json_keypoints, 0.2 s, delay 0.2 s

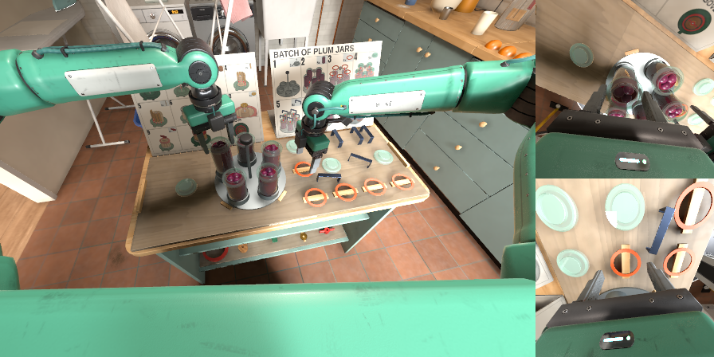R 561 -135 64, -1 0 -100, -94 -34 1, 80. L 539 126 160, 0 0 -100, 50 -86 0, 65. Camera 131 -1 541, 60 -1 -80, -2 -100 0
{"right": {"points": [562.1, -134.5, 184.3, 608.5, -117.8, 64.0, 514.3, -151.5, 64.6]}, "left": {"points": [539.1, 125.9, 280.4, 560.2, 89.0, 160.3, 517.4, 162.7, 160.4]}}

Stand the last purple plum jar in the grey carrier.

{"right": {"points": [562.1, -134.8, 184.5, 608.6, -118.4, 64.2, 514.1, -151.3, 64.8]}, "left": {"points": [538.1, 125.6, 275.5, 553.3, 99.6, 155.5, 523.0, 151.6, 155.5]}}
